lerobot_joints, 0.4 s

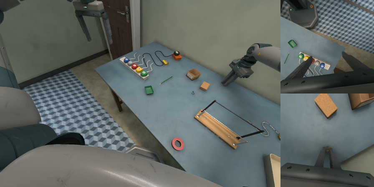R joints 89 37 -107 45 -78 77 -99, 768 -466 12, 0 0 -100, 97 26 0, 18. L joints 121 50 -109 85 109 -97 32, 634 401 283, 0 0 -100, 0 100 0, 128. Torso joints 637. Base. Camera 127 19 553, 57 15 -80, 26 -97 0
{"right_j1.pos": 89.4, "right_j2.pos": 37.0, "right_j3.pos": -106.8, "right_j4.pos": 44.7, "right_j5.pos": -77.9, "right_j6.pos": 77.4, "right_j7.pos": -98.6, "right_grip.pos": 14, "left_j1.pos": 120.9, "left_j2.pos": 50.5, "left_j3.pos": -109.4, "left_j4.pos": 84.6, "left_j5.pos": 108.6, "left_j6.pos": -96.7, "left_j7.pos": 32.0, "left_grip.pos": 100, "t1.pos": 636.7, "forward.pos": 0.0, "left.pos": 0.0, "turn_left.pos": 0.0}

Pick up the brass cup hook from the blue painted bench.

{"right_j1.pos": 91.1, "right_j2.pos": 40.2, "right_j3.pos": -105.0, "right_j4.pos": 49.1, "right_j5.pos": -76.8, "right_j6.pos": 77.0, "right_j7.pos": -101.5, "right_grip.pos": 10, "left_j1.pos": 121.3, "left_j2.pos": 50.9, "left_j3.pos": -108.0, "left_j4.pos": 90.5, "left_j5.pos": 107.3, "left_j6.pos": -94.8, "left_j7.pos": 30.1, "left_grip.pos": 58, "t1.pos": 636.7, "forward.pos": 0.0, "left.pos": 0.0, "turn_left.pos": 0.0}
